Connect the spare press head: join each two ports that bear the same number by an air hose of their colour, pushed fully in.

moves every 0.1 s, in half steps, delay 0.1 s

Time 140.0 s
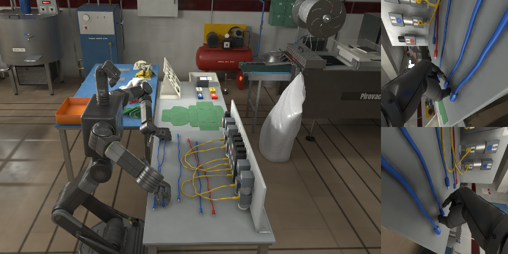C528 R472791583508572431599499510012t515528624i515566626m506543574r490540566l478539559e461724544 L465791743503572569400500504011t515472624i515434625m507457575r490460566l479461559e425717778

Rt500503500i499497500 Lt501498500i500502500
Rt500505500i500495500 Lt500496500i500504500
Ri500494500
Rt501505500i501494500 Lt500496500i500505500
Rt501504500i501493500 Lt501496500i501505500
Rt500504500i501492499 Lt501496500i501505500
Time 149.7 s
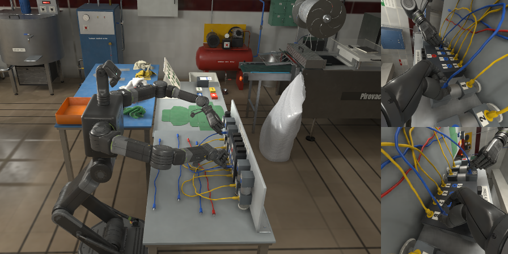C528 R554768633565576502497500600006t515532624i515563625m507544573r490540565l479539559e472704558 L552751700565576502497500600007t515469624i515437626m506457573r490460564l478460558e454705759

Rt500505499i501494499m500500499r500500499l500500499 Lr500500502
Rt500496501i500503501m499500501r500500501l500500501 Lr500500502
R498496500t500502499i500497499r500500499l500501500 Lt500498500i500504500
Rt500498501i500501501r500500501l500500501 Lt500496500i501506500
Rt500502501i500498501 Lt500496500i501506500
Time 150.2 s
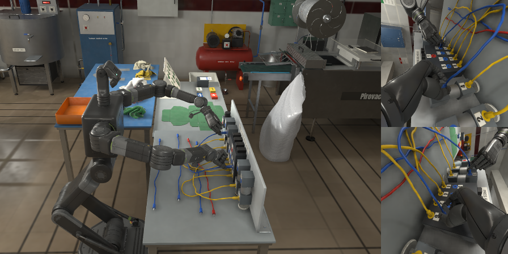C528 R554768634565576502497500600003t515534623i516559624m506543574r490540565l479539559e472704558 L551752700565576502496500600004t515467624i516440626m506457574r490460566l479461559e454705759

Lt500496500i501506500
Rt500504500i500496500 Lt500496500i501506500
Rt499505500i500495500 Lt500496500i501506499
Ri500495500 Lt500496500i501507498
Rt500505500i501495500 Lt500495500i501508498
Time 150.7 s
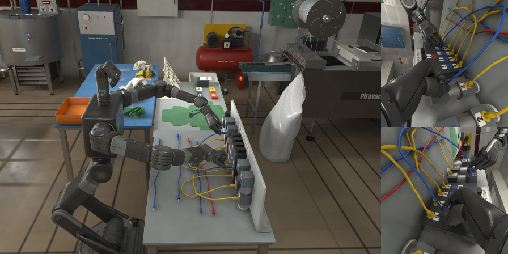C528 R554768633565576502497500600000t515537625i516556626m506543574r490540566l478539560e472704558 L551752700565576502497500600000t515463625i517445626m506457574r490460566l479461559e454705759

Rt500506499i501494499 Li500507498
Rt500502499i501493498 Lt500495498
Ri501495499 Lt501487496i502516495m500500498r500500498l500500498
Rt500511497i501491497r500500499l501500499 Lt502481493i504522492m500500497r500500497
Rt501518495i502486495m501500497r500500497l501500497 Lt502480492i504522491m500500497l501500497
Rt501523492i503481492 Lm500500497r500500497
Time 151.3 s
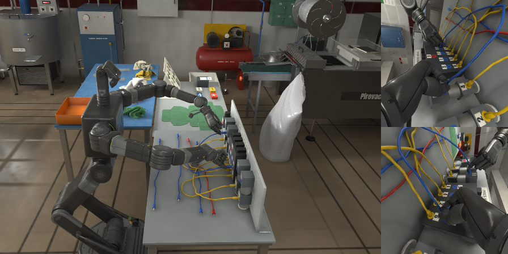C528 R554768634565576502497500600000t515535625i516553626m506543574r490540566l479539559e472704558 L551752700565576502497500600000t515462625i516447626m506457572r490460564l479461558e454705759

Rt502522492m500500497r500500497 Lm500500497r500500497l501499498
Rm500500497r500500497l501500497 Lm500500497l500500498
Rm500500497 Lm500500497r500500497l500500498
R502496496498498500500m500500497r500500497 L502494502m500500497l500500498
R508494492m500500497r500500497l500500498 L508492504502502498500m500500497r500499497l500499498
